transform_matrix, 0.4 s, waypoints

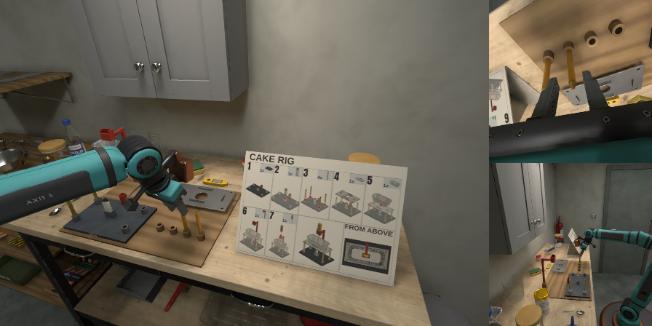R 443 -294 129, 32 -13 -94, 36 93 0, 36. Base. Camera -114 -593 611, 86 14 -49, 14 -99 -5
matrix: -0.877 0.361 0.316 0.443 0.339 0.933 -0.125 -0.294 -0.340 -0.003 -0.940 0.129; gripper: 0.036
base: 0.000 0.000 0.000

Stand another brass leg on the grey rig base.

matrix: -0.877 0.361 0.316 0.461 0.338 0.933 -0.126 -0.299 -0.340 -0.003 -0.940 0.076; gripper: 0.022
